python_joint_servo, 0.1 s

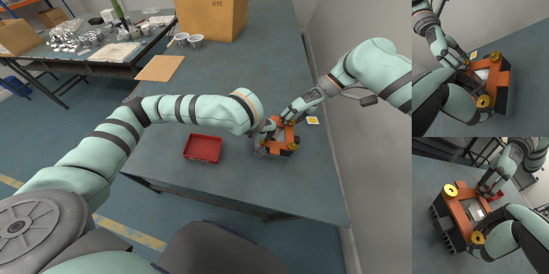R joints 91 43 -61 66 150 -103 -46, 582 -90 85, 0 0 -100, -48 88 1, 19, tips 13 25 104, 18 57 105, 3 57 105. L joints 80 42 -57 122 80 -98 83, 476 -6 86, 0 1 -100, -79 61 1, 19, tips 13 -24 104, 18 -56 105, 4 -57 105. Torso joints 132. Base. Camera 215 31 465, 49 29 -82, 36 -92 -11
right.servo_j([1.581, 0.756, -1.072, 1.156, 2.612, -1.794, -0.807])
right.gripper.move(0.019)
right.move_thumb(0.013, 0.025, 0.104)
right.move_index(0.018, 0.057, 0.105)
right.move_middle(0.003, 0.057, 0.105)
left.servo_j([1.403, 0.726, -0.986, 2.128, 1.394, -1.716, 1.454])
left.gripper.move(0.019)
left.move_thumb(0.013, -0.024, 0.104)
left.move_index(0.018, -0.056, 0.105)
left.move_middle(0.004, -0.057, 0.105)
torso.move(0.132)
base.move(0.000, 0.000, 0.000)

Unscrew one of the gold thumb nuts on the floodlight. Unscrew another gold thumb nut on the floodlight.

right.servo_j([1.615, 0.689, -1.083, 1.048, 2.703, -1.970, -0.901])
right.gripper.move(0.006)
right.move_thumb(0.013, 0.027, 0.103)
right.move_index(0.018, 0.056, 0.105)
left.servo_j([1.449, 0.704, -1.039, 2.142, 1.393, -1.851, 1.743])
left.gripper.move(0.006)
left.move_thumb(0.013, -0.026, 0.103)
left.move_index(0.018, -0.055, 0.105)
left.move_middle(0.004, -0.057, 0.104)
